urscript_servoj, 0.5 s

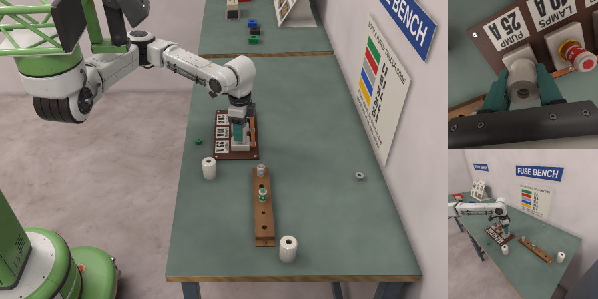R joints -76 83 95 120 98 90 152, 762 189 64, 0 0 -100, 29 96 0, 40. Torso joints 393. Base. Camera 722 -827 871, -1 76 -65, 100 -2 -4
servoj([-1.3234, 1.4499, 1.6495, 2.0982, 1.7174, 1.5640, 2.6586])
rq_move(145)
set_torso([0.393])
set_base([0.000, 0.000, 0.0000])

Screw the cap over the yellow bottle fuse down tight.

servoj([-1.3243, 1.4037, 1.6197, 2.0956, 1.7404, 1.6148, 2.0834])
rq_move(105)
set_torso([0.394])
set_base([0.000, 0.000, 0.0003])
